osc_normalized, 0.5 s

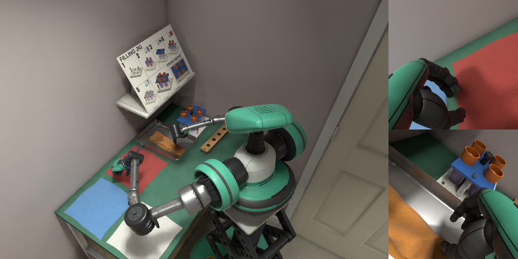R 570 23 65, 17 4 -98, 52 -85 5, 21, tips 15 22 124, 15 72 125, 6 44 74, -10 40 66, -21 39 60. L 539 385 60, 3 -2 -100, -84 -54 -1, 24, tips 15 -28 124, 24 -66 126, 6 -66 125, -10 -40 66, -21 -39 59. Base. Camera -395 659 1273, 56 -44 -70, -61 -79 1

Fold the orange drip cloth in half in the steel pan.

[0.000, 0.000, 0.000, 0.000, 0.000, 0.000, 0.55, 0.000, 0.000, 0.000, 0.000, 0.000, 0.000, 0.000, 0.000, 0.000, 0.000, 0.000, 0.000, 0.000, 0.000, 0.000, 0.000, 0.000, 0.000, 0.000, 0.000, 0.000, -0.20, -0.001, 0.220, -0.003, -0.031, -0.206, -0.002, -0.002, 0.137, -0.249, 0.000, 0.000, 0.000, 0.000, 0.000, 0.000, 0.000, 0.000, 0.000]
